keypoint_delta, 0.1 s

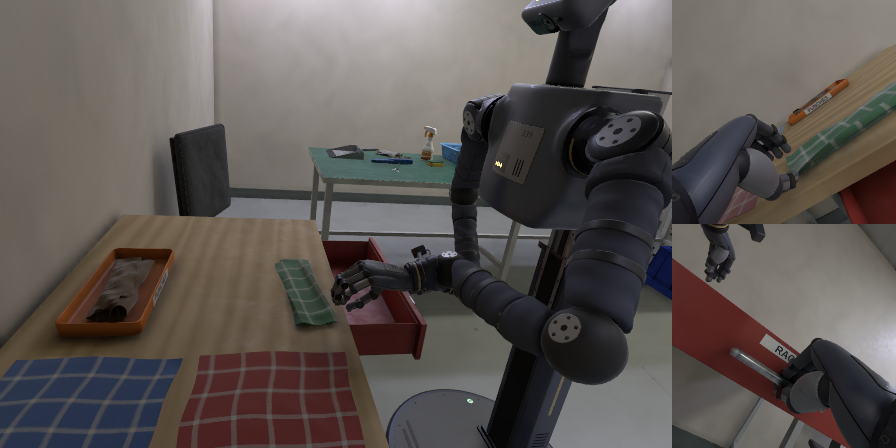R 242 573 1010, -85 50 -14, -50 -86 -8, 0, tips 15 41 124, 20 51 125, 4 46 123, -13 50 121, -27 58 109. L 58 435 709, -64 77 -8, 76 64 10, 26, tips 15 -27 124, 21 -68 125, 4 -68 125, -12 -68 121, -27 -70 109. Base. Camera 1279, 3 36 93, 100 -9 0

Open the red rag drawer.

R510499501500500501500500501t504528486i500483492m501496498r501497499l500499500 L500500500504502501497497500t500501500i500500500m500500500r500500500l500500500 B500500500
